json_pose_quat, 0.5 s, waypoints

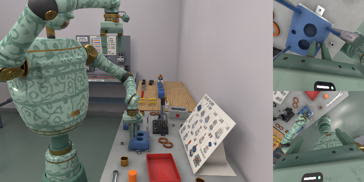R 342 68 551, 0 0 -100, 0 -100 0, 110. L 369 210 61, 6 -8 -99, -79 -62 0, 19. Base. Camera 855 -677 621, -45 85 -28, 89 46 0
{"right": {"position": [0.342, 0.068, 0.551], "rotation": [0.000, 1.000, 0.000, -0.001], "gripper": 0.110}, "left": {"position": [0.369, 0.210, 0.061], "rotation": [0.022, 0.898, -0.438, 0.046], "gripper": 0.019}, "base": [0.000, 0.000, 0.000]}

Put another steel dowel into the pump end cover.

{"right": {"position": [0.342, 0.069, 0.551]}, "left": {"position": [0.371, 0.216, 0.126], "rotation": [0.020, 0.906, -0.421, 0.047], "gripper": 0.023}}
